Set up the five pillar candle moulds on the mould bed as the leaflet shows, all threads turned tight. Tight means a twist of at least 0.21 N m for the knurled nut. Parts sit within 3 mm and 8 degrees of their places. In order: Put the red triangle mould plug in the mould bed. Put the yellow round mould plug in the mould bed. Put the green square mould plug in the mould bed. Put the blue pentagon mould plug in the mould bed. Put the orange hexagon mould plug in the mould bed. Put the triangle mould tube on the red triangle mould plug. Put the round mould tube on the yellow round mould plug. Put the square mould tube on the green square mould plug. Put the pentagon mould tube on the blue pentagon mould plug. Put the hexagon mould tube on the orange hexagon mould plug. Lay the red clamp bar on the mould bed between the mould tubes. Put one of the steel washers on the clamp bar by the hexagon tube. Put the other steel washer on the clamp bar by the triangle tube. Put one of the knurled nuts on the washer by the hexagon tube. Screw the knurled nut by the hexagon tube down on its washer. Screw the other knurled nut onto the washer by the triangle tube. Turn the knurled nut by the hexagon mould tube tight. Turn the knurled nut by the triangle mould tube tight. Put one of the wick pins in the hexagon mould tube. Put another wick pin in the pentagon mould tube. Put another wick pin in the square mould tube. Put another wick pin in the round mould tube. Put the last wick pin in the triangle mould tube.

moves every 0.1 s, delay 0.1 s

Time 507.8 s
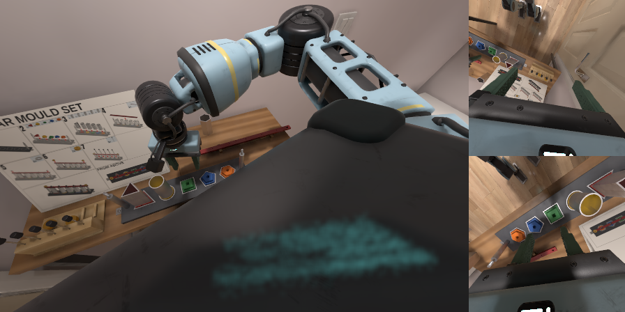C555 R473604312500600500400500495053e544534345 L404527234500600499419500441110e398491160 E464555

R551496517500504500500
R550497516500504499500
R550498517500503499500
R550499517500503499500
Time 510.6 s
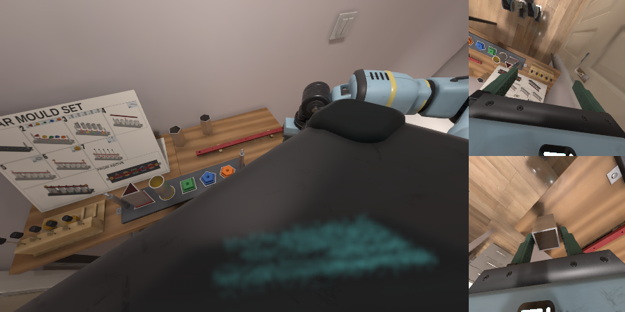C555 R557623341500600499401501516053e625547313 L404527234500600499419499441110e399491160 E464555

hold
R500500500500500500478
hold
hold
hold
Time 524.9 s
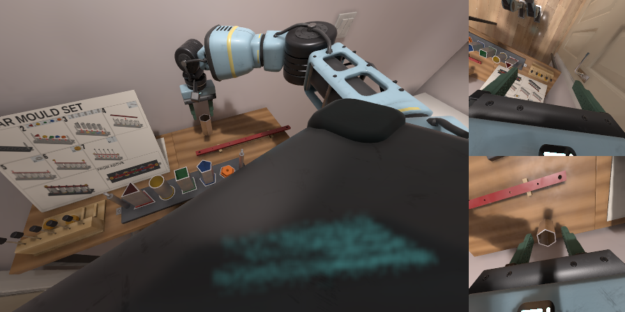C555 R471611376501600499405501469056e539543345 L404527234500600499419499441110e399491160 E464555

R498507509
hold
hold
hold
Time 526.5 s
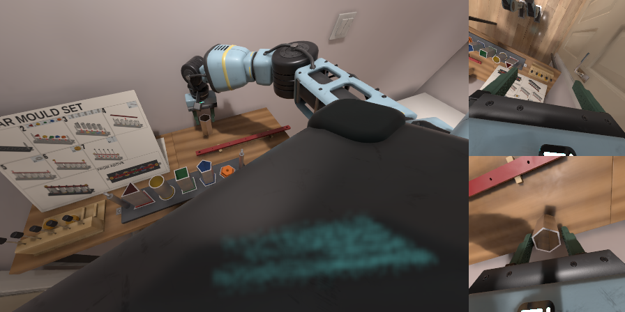C555 R471624379501600500404500473053e537550344 L404527234500600499419499441110e398491160 E464555

hold
hold
R500499499
R502492497500499500500
R504484492500497500500
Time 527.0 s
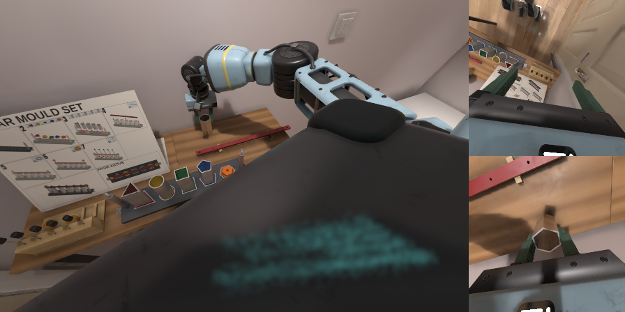C555 R471623379501600500404501473044e538549345 L404527234500600499419499441110e399491160 E464555

R508482480500494500500
R514484468500490500500
R519487460499487500500e532485504
R520490456499486500500
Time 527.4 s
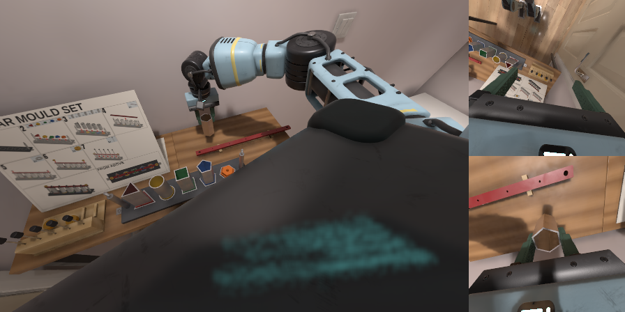C555 R476616368500600500408500462044e550543347 L404527235500600499419500441110e398491160 E464555

R521492454499485499500
R521494453499485499500
R521495453500484500500
R521497453500484500500
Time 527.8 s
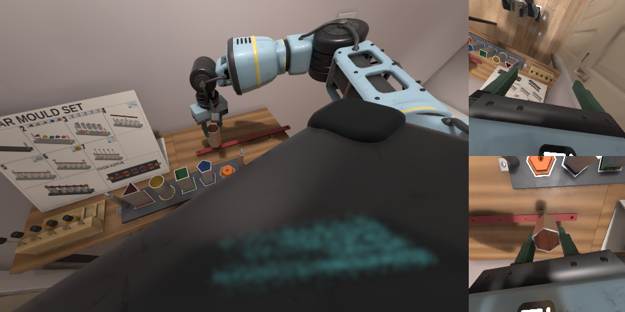C555 R485613348501600500419500442044e561540347 L404528235500600499419500441110e398491160 E464555

R521498454499485499500e515495499
R519500457499486499500
R516502464500489500500
R511503474500492500500
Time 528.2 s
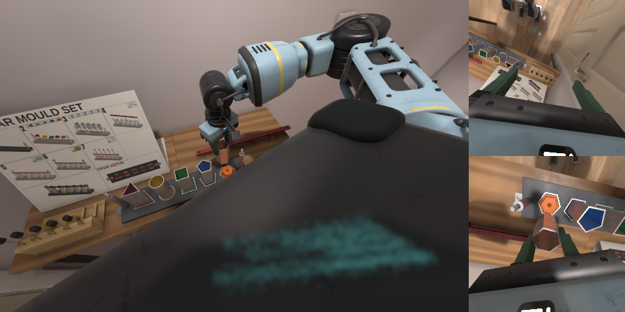C555 R494612328501600500434500425044e567539346 L404527234500600499419500441110e399491160 E464555

R506506486499495500500
R503508495
R501506499
hold
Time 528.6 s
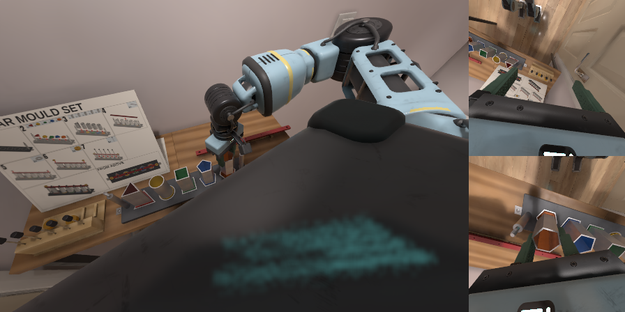C555 R497615323501600499438500421044e568541346 L404527234500600499419499441110e399491160 E464555

hold
hold
R499504500
R499508499
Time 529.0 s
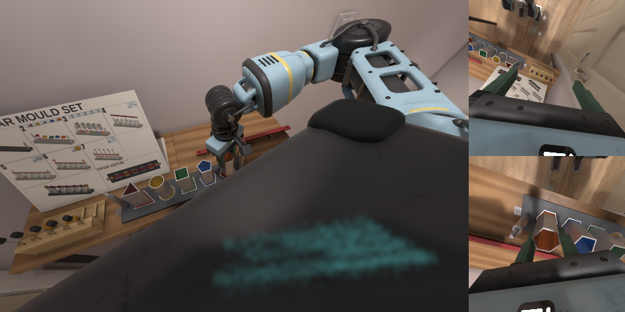C555 R496616323501600499438500421044e567541346 L404527234500600499419499441110e398491160 E464555

R499509499
R500508500
R500505500
hold
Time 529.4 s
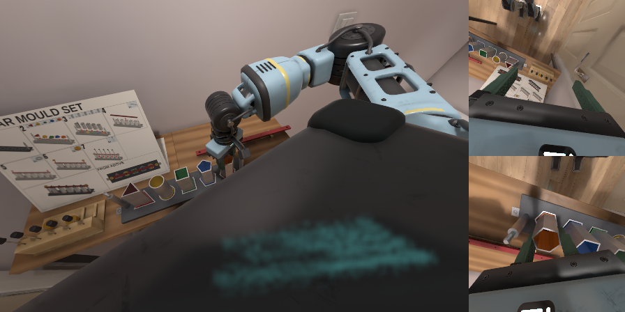C555 R496618323501600499438500421044e567543347 L404527234500600499419499441110e398491160 E464555

hold
R500502500500500500510
hold
hold
hold
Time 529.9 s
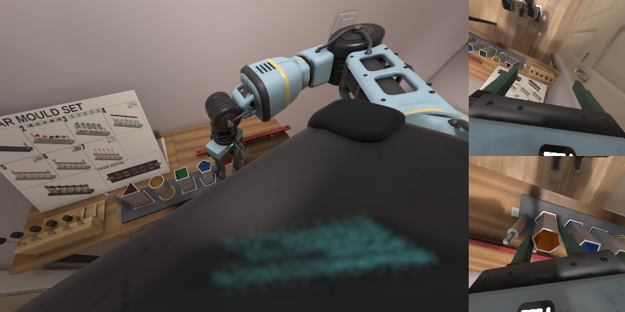C555 R496619323501600499438500421054e566543347 L404527234500600499419499441110e399491160 E464555

R501498500
R501486500
R500472501e503483499
R501465504501505500500
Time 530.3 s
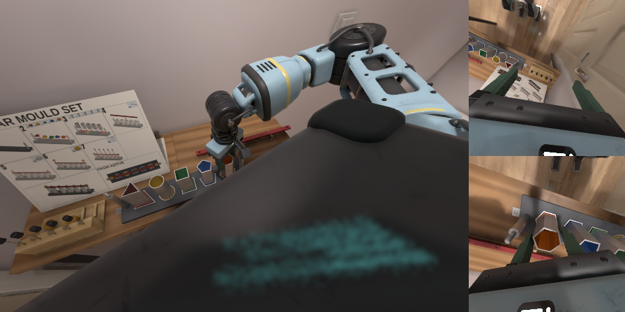C555 R497615323501600499438500421054e568539346 L404527234500600499419499441110e399491160 E464555

R504466508500512499500
R506475512500519500500
R508486516500524500500
R509495519500528500500
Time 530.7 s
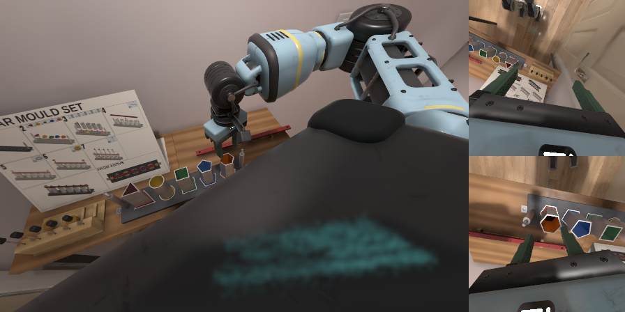C555 R498602327501600500422500437054e573535345 L404527234500600499419500441110e399491160 E464555

R509501521500531500500e513499497
R510505522500532500500
R510508521500531500500
R511511521500531500500
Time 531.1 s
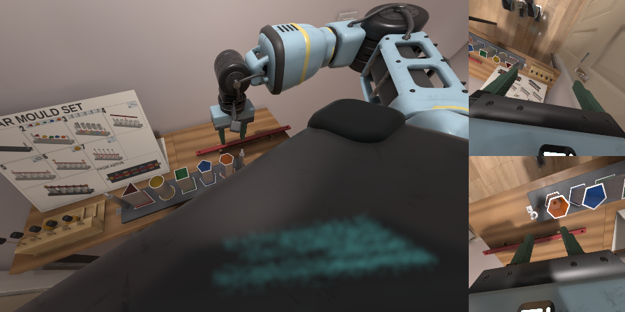C555 R502603336501600500402501479054e579536344 L404527234500600499419500441110e399491160 E464555

R510512521500531500500
R510514521500531500500
R510516521500531500500e507504498
R510517521500532500500
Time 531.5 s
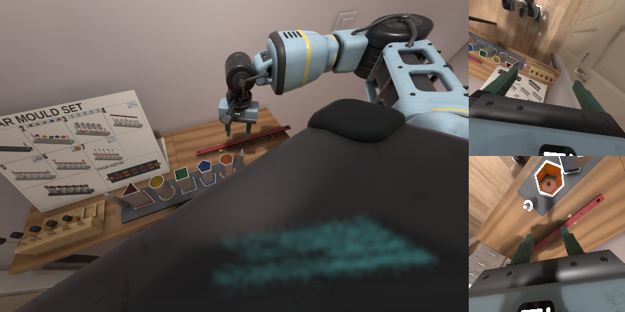C555 R507608345501600499404501527054e583539343 L404527234500600499419499441110e399491160 E464555

R510518521500532500500
R510520521500531500500
R510520522501531500500
R510521521501531500500
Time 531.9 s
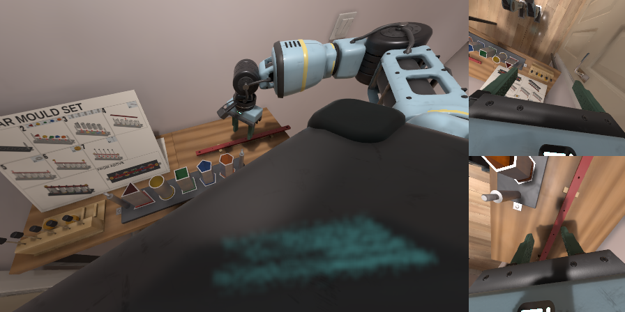C555 R511617355501600499428501569054e585542343 L404527234500600499419499441110e398491160 E464555

R509523519500529500500
R507522515500523500500e498506501
R505519510500515500500e498504501
R502510505501507500500
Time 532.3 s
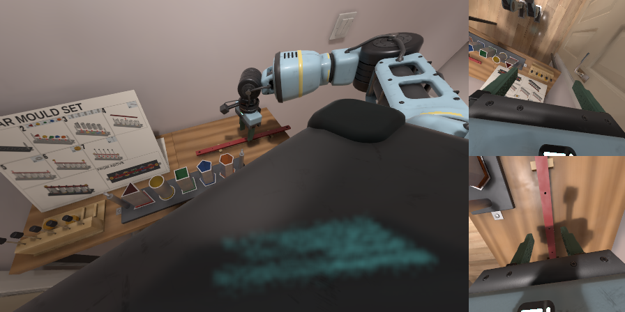C555 R515627362501600499460501592054e584545343 L404527234500600499419499441110e399491160 E464555

hold
R500500500500500500500
hold
R499500500
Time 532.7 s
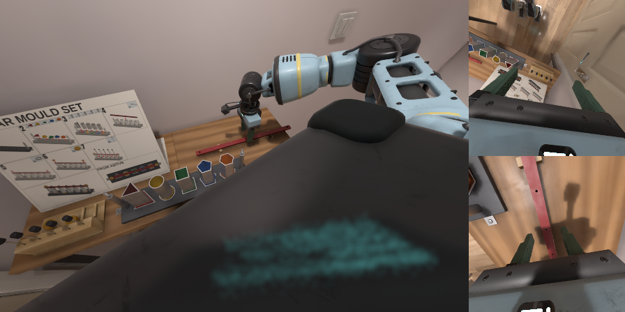C555 R515628363501600499464501593054e584546343 L404527234500600499419499441110e399491160 E464555

R496500499 B500499498
R492500497500499500500 B500496496
R488500496500498500500 B500494493
R484501495500498500500 B501491490
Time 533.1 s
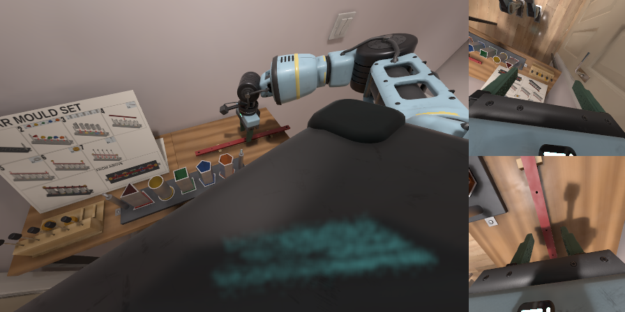C555 R513628363501600500463501593054e583546344 L404527234500600499419500441110e399491161 E464555

R479501493500497500500 B501489487
R476500492500497501500 B501488485
R474500491500497501500 B501487483
R472500490500497500500 B501486483
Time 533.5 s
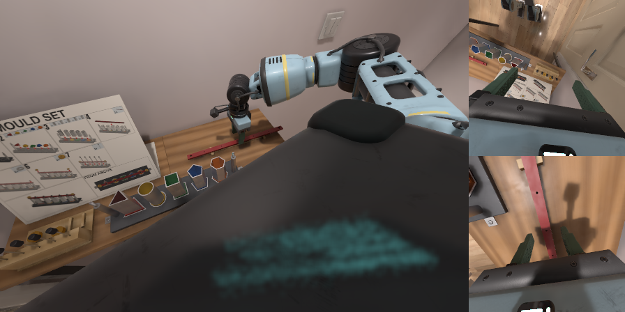C555 R503628359500600500459500591054e575547345 L404527234500600499419499441110e399491161 E464555

R472500489500496500500 B500485483
R472500489500496500500e474498503 B500485482
R474500489500497500500 B501486483
R476499490500497500500 B501487485
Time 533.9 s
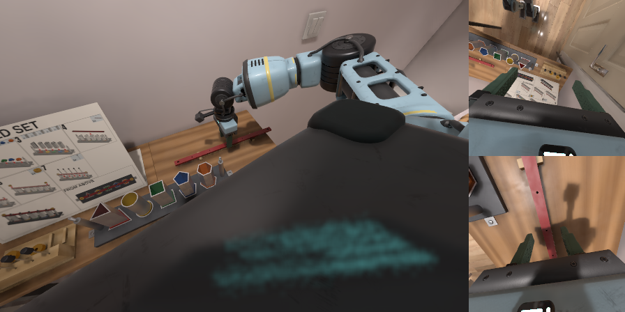C555 R491628354500600500454500589054e562547347 L404527234500600499419499441110e399491161 E464555

R479500491500497500500 B501489487
R483500492 B500491488
R487500493500499500500 B500493491
R491500495500498500500 B500495494
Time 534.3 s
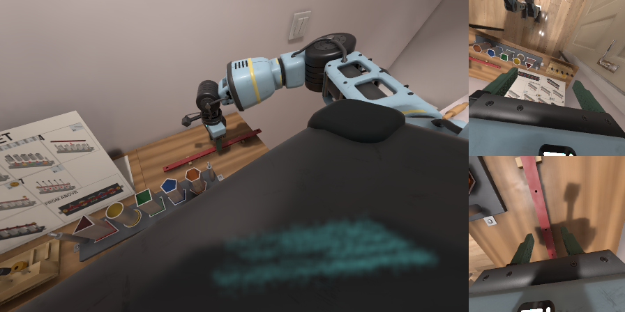C555 R482628350501600500451501587054e555547347 L404527234500600499419499441110e399491160 E464555

hold
hold
hold
hold
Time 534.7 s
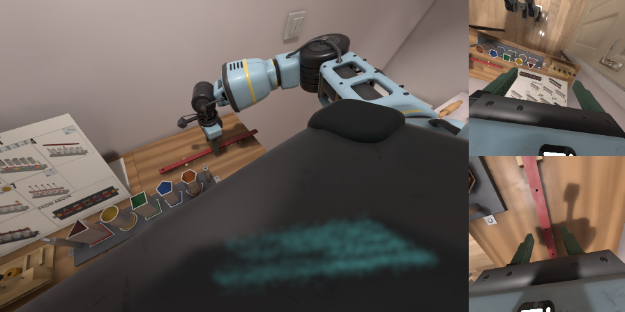C555 R481628350501600500450501586054e553547347 L404527234500600499419499441110e399491160 E464555

R500500500
hold
hold
hold
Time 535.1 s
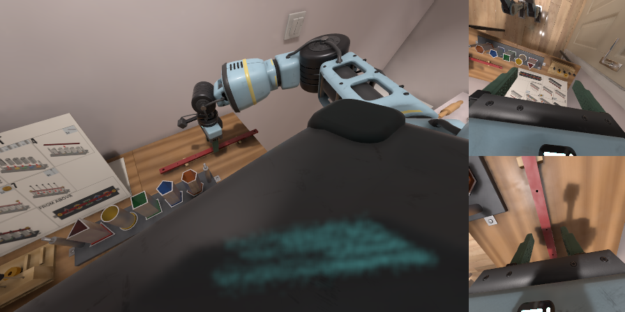C555 R481628350501600500450501586054e553547347 L404527234500600499419499441110e399491160 E464555

hold
L501500501
L502500502502498498500
L503501503503497497500
L505501504504496495500e501502495
L507501505506494493500e502502494
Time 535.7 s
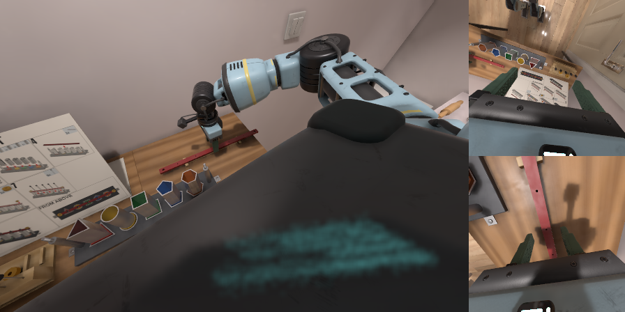C555 R481628350501600500450501586054e553548347 L405527235503600502421504439110e399492159 E464555

L509500507507492492500e501504492
L510498509508491491500e500505492
L511497511509490488500e500506491
L512496513511488486500e500507489
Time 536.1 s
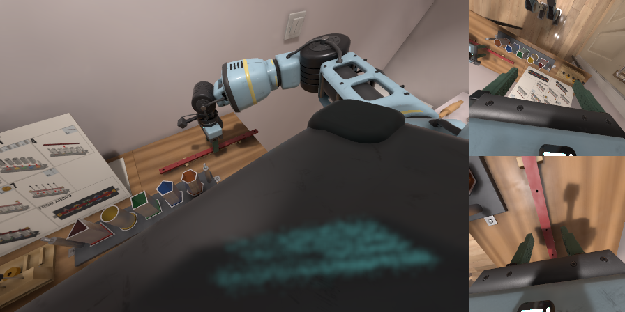C555 R481628349501600500450501586054e553547347 L410527239515598515431521431110e399493155 E464555

L513494514511486485500e500508488
L513490515511485482500e500509488
L513486516512484479500e499510488
L511482517512482477500e499512487
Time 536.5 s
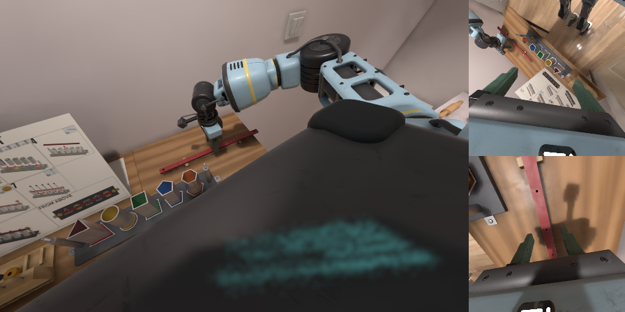C555 R481628349501600500450501586054e553547347 L415523245533587536456548424110e399497150 E464555

L509478518512481475500e499512487
L506475518512481472500e498514488
L503469517511480469500e499515487
L497467517510480466500e498517488
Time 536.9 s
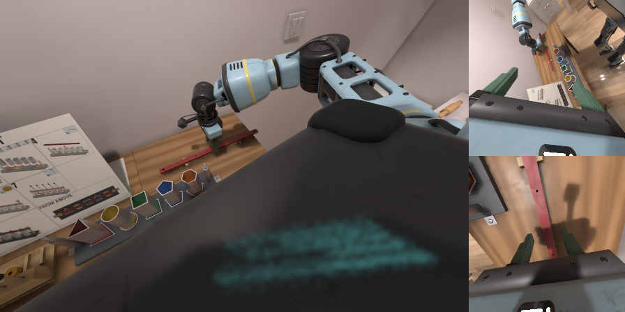C555 R480628350500600500450500586054e553548347 L419513254549561563504570429110e398503145 E464555

L491464515510480464500e497518489
L485461513510480461500e497518488
L478462510509481459500e497519490
L471465508508482456500e496520491
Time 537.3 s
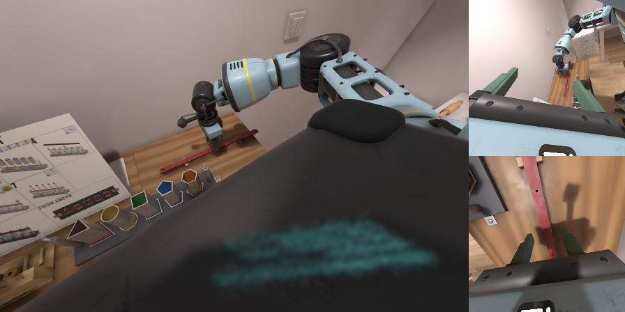C555 R481628350500600500450500586054e553548347 L414497260549520585563560450110e397511140 E464555

L464469505507483454500
L458473503506484452500
L453483502505486451500
L449491500505487450500
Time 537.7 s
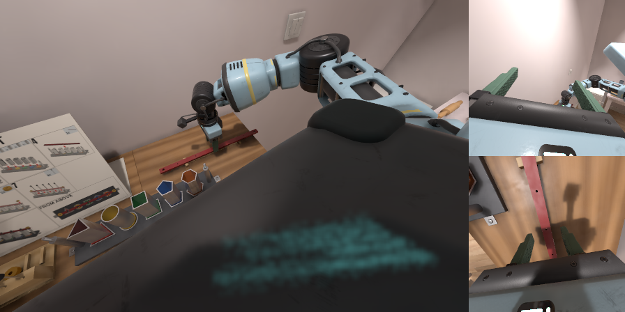C555 R481629350501600500450501586054e553548347 L397484262526483595597503474110e395520137 E464555

L447501499504488449500
L448511499503489448500
L451522500502489448500
L456533502501490449500
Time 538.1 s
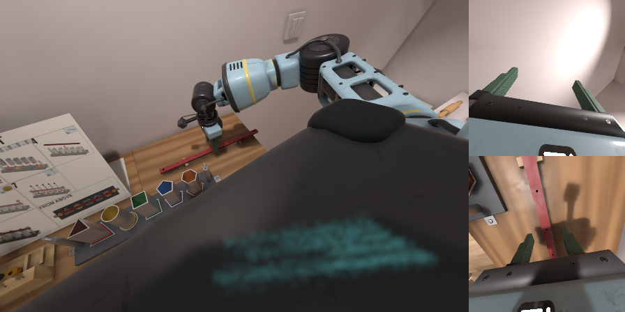C555 R481628350501600500450501586054e553548347 L374486261488472595573432489110e393528137 E464555

L462542503500491450500e491519507
L469550503498491450500e491519507
L476556503497491452500e492515508
L483561503495490453500e491513510
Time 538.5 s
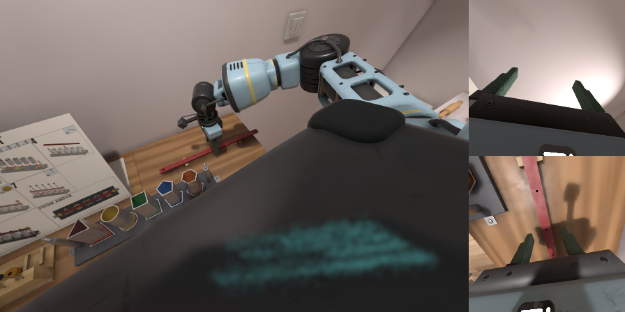C555 R481628350501600500450501586054e553547347 L358506262460494591505400495110e389535140 E464555

L489567503493489454500e490514512
L496569502492488455500
L501571500490487457500
L507567497488486459500e489512516
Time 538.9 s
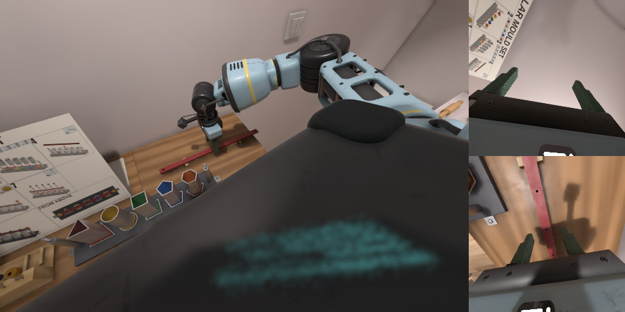C555 R481628349501600500450501586054e554547347 L355535263454534582439421499110e385541145 E464555

L512564495486486462500e489510518
L516559492485485466500e490506518
L519555490484485469500e491505518
L518547488483485473500e491504519
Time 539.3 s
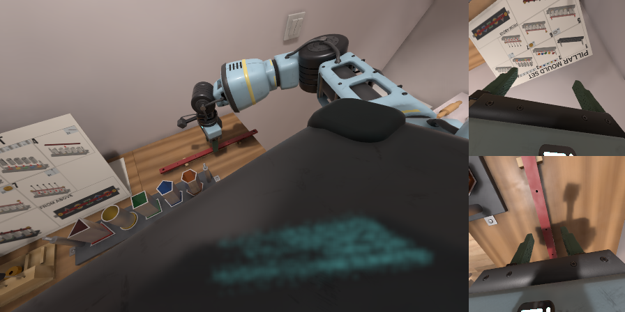C555 R481629350501600499450501586054e553548347 L360564260468572561407465493110e380545153 E464555

L516540488483485478500e492503518
L515535488484486481500e493503518
L512529488485487484500e494501516
L510526488485487487500e494501516
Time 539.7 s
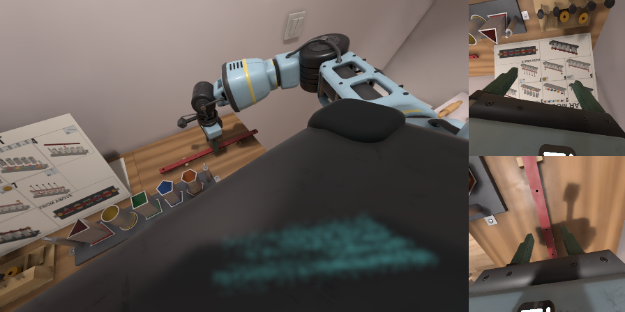C555 R480628350500600500450500586054e553548347 L367581255485592536403494476110e377546161 E464555

L509519489486488490500e495500515
L507515489488490492500e496499513
L506513490489491494500e497499511
L505511491490492495500e497499511
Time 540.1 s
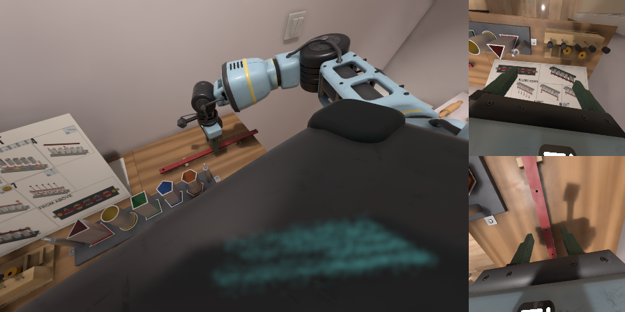C555 R481628349501600500450501586054e553548347 L371589250495599515409501459110e376545166 E464555

L504507493492494497500e498498508
L503507494493495497500e498500507
L503503496495496498500
L502503497497498499500
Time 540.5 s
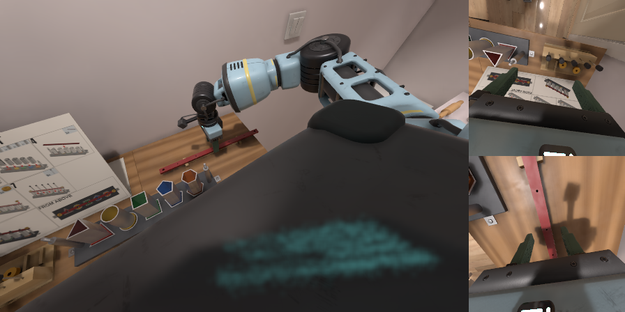C555 R481628350500600500450500586054e553547347 L373592247500600502413501451110e375545169 E464555

L501501498498499500500
hold
hold
hold
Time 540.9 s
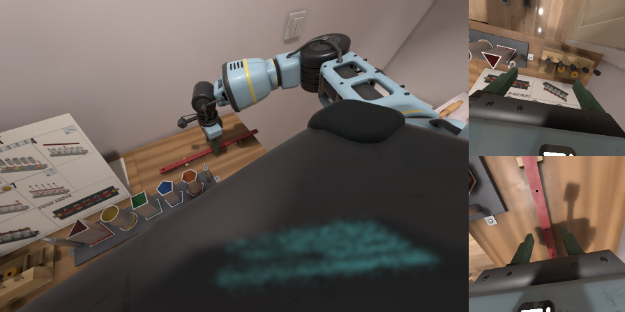C555 R481628349501600500450501586054e553547347 L374592246500600500414500450110e375545169 E464555

E512500
E537498
E570495
E601493
E626491
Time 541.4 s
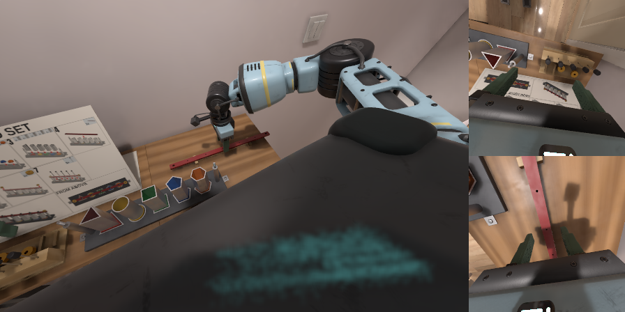C555 R503628351501600500467501594054e574548335 L379593270500600500406500467110e365545194 E475554

E640490
E641490
E630491
E606492
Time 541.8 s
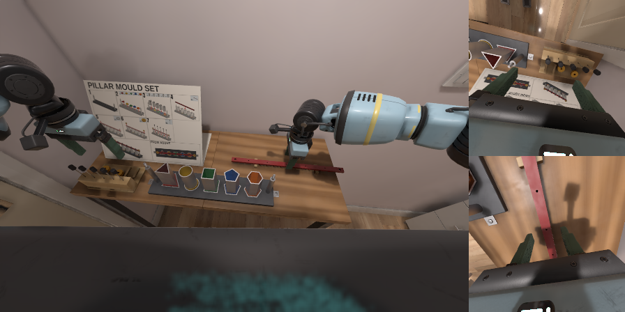C552 R571629330500600499525501597054e620548277 L422593333500600500403500525110e368546278 E509552

E573495
hold
hold
hold
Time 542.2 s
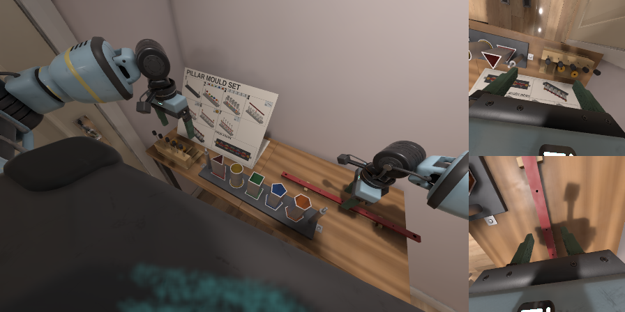C551 R598629304500600499554501584054e629549238 L457594353500600500416500554110e390546317 E527551

hold
hold
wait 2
R500503500500500500480
R499507500
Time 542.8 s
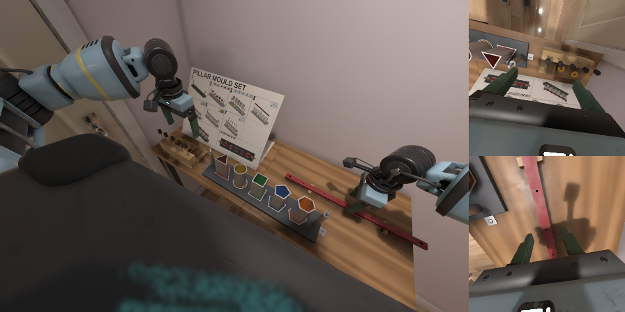C551 R599630303500600499555500584054e629549237 L459594353500600500416500555110e390546318 E528551

R499511500500501500500
R500512500
R500510500
R500508500
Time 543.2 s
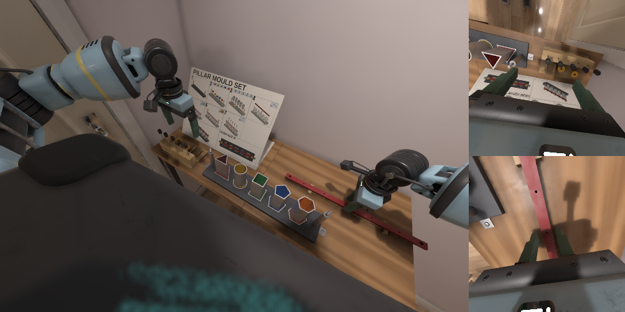C551 R599634303500600499556501583034e628552238 L459594353500600500416500555110e390546318 E528551

hold
R500501500
hold
hold
R500500500500500500475
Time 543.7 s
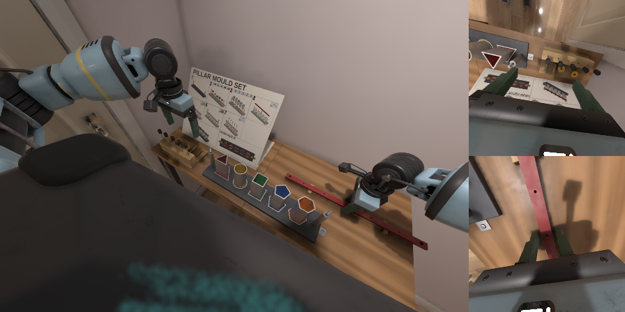C551 R599636303500600499556501583034e628552238 L459594353500600500416500555110e390546318 E528551

hold
hold
hold
hold
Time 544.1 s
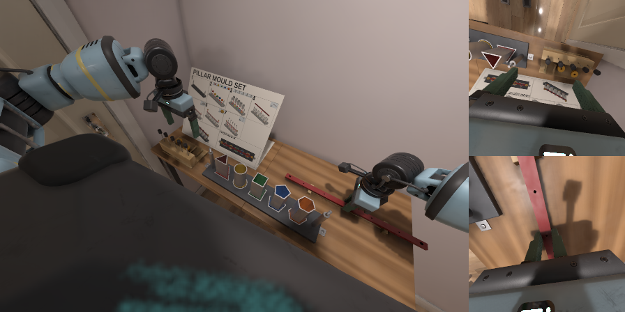C551 R599636303500600499556501583020e628552238 L459594353500600500416500555110e390546318 E528551

hold
R499495500
R496487501
R487479503
R474476504
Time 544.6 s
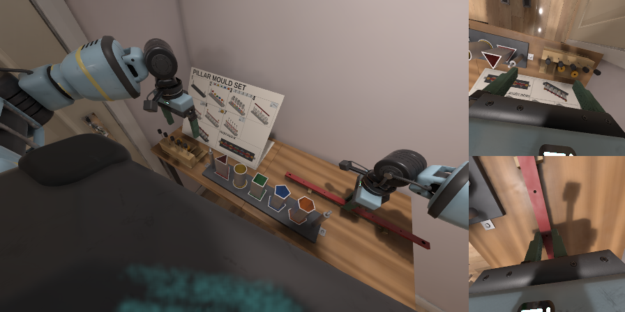C551 R596631303500600499556500583020e628550238 L458594353500600500416500555110e390546318 E528551

R464475506
R459475507500499500500
R456475508e484486522
R455476508e481485524
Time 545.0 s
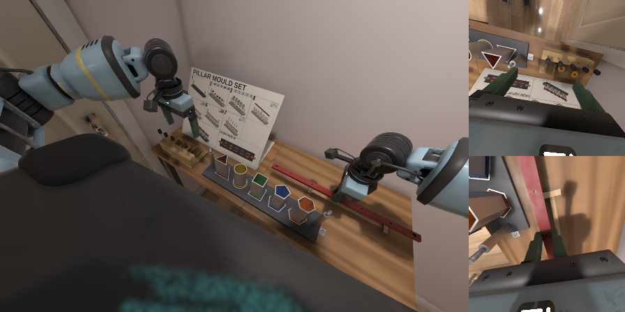C551 R579620306500600499555500583020e622545246 L459594353500600500416500555110e390546318 E528551

R454477508
R453479507
R453478508
R453478509
